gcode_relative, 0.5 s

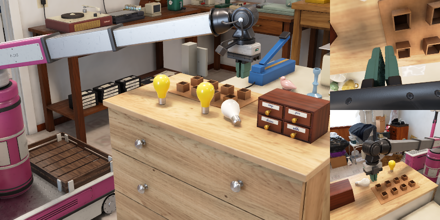R 307 -1103 121, 0 0 -100, 0 100 0, 6. Camera -872 -1907 574, 66 65 -38, 70 -72 -3

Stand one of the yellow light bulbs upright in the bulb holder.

G91 G1 X-46.9 Y21.9 Z7.1 A0.0 B0.0 C0.0 S40.0
